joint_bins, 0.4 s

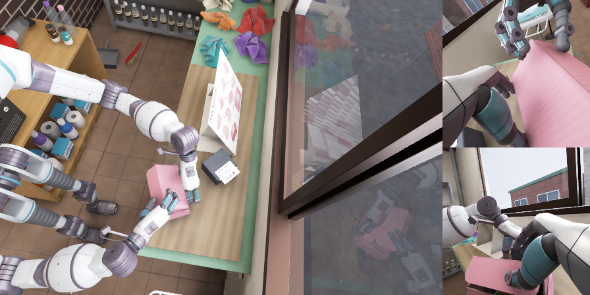R joints 17 14 -12 112 74 -59 -10, 566 25 980, -7 79 -61, 79 41 45, 51, tips 22 22 153, 30 93 155, 6 93 155. L joints 37 29 -28 99 58 -76 -26, 647 108 886, -5 -3 -100, -51 86 -1, 104, tips 21 5 153, 30 -120 155, 6 -120 154. Torso joints 551. Base. Camera 730 -200 1949, 3 44 -90, 98 16 11

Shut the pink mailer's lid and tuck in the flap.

130 126 126 119 131 131 120 107 127 129 128 128 128 128 128 128 128 128 128 128 128 128 128 128 223 128 128 128 128 128 128 128 128 128 128 128 128 128
